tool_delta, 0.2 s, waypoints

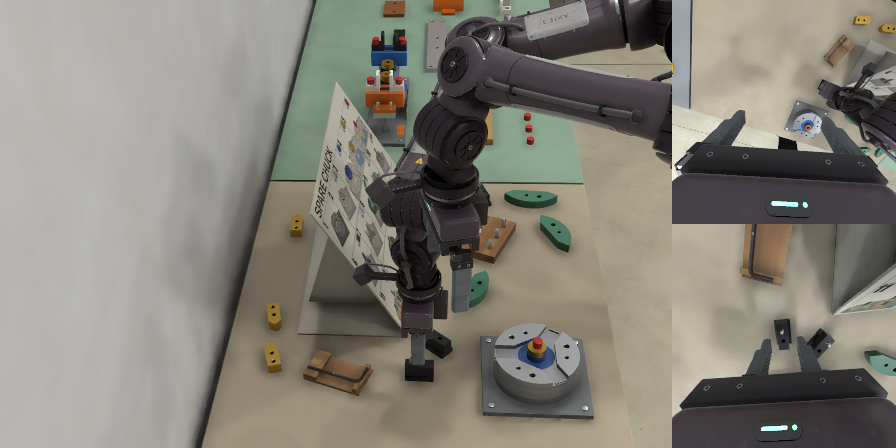R 75 1099 1098, 0 100 0, 12 0 99, 36. L 100 794 927, 0 100 0, -16 0 99, 110. Base. Camera 1161, -3 61 79, 100 5 0

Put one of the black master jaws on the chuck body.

R502499515500500500500 L500500500 B500500500
